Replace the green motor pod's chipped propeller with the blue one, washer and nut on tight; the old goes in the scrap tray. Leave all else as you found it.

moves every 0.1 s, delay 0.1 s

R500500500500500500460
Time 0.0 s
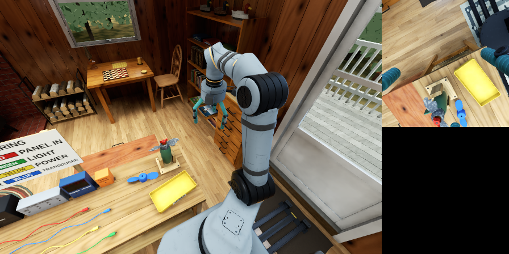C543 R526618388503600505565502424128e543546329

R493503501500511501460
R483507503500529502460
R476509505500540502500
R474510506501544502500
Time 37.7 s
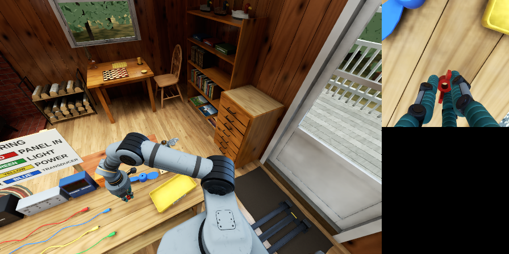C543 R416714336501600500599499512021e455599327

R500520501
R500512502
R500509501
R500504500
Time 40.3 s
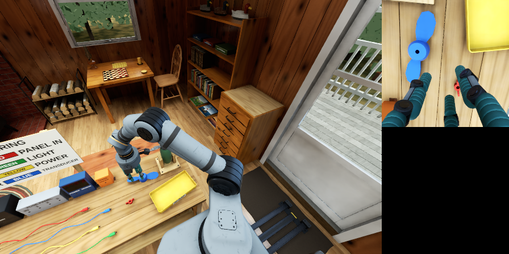C543 R430687356499600500595501469044e474578338

R523461531500519499500
R523464533500519499500
R524468535500519499500
R526476538500519499500
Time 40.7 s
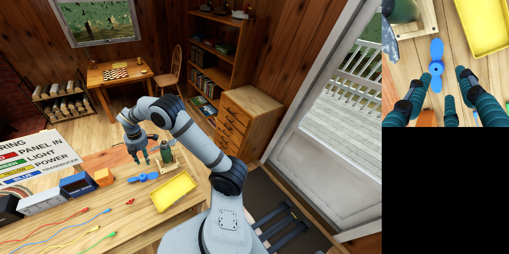C543 R440670370499600500582500443044e485569343

R528483541500519499500
R530491542500518500500
R531498543500518500500
R528507539500516499500
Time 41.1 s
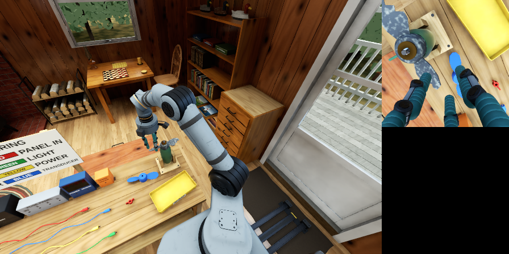C543 R452662387500600500563500422044e493567350

R521515532500513499500
R511520518501507500500
R503520506e503512505
R500514499501500500500
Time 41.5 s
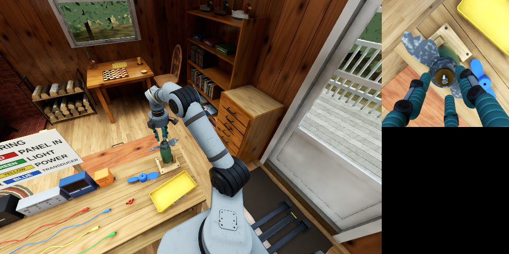C544 R461666400500600499547499412044e496572358

R500509499
hold
hold
R500501499500500500490
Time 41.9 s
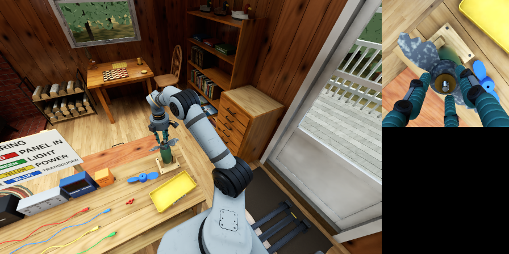C543 R461672401500600500546500411044e496575359

R500500499500499500490
R499499499500500500490
hold
hold
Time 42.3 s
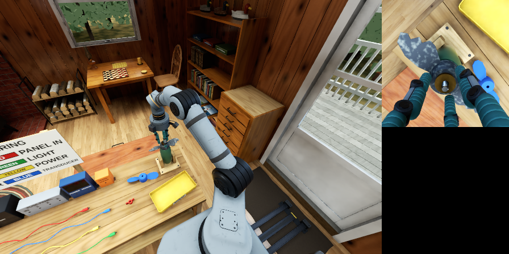C543 R462672401500600500546500411038e496574359

R500498500500500500489
R500486499
R497475495500499500500
R490477484500497500500
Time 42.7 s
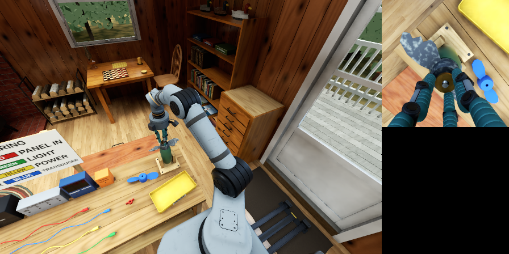C544 R461669400500600500546500411031e497573358

R489489483
R495498493
hold
hold
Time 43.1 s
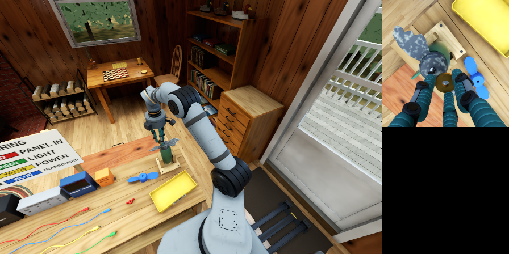C543 R459663396500600500549500413030e496569355

hold
hold
R490499485500497500500
R480499470500495500500
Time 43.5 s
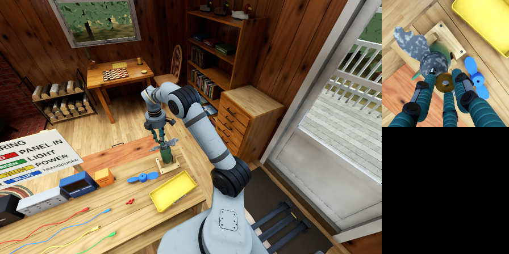C543 R458663395500600500549500413030e496569355

R473501459501493499500
R470505455500492499500
R471514457499491500500
R473525460499490500500
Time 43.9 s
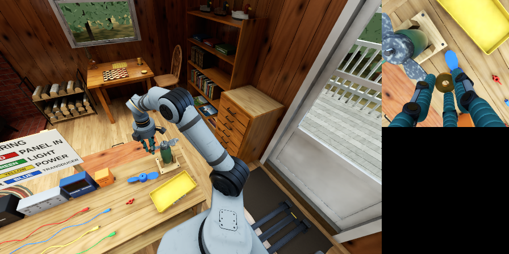C543 R446665378500600501558500419030e490567347

R478535467500491500500
R481542472500492501500
R484548476499491501500
R486549480500492501500e481529495
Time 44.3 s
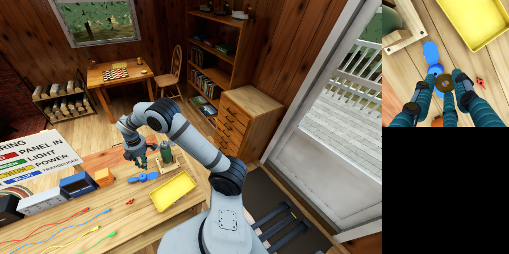C543 R437682363501600500569499428030e480572341

R487549481500492501500e481531495
R487550481500492501500e480534495
R486550481500492501500
R487551482500492501500
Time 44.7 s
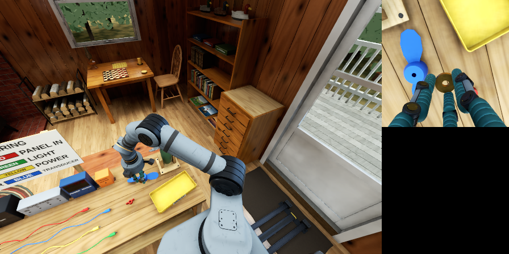C543 R432701356501600500576499436030e470587339

R491548488500495501500
R495544494500498501500
R498532499
R500521501
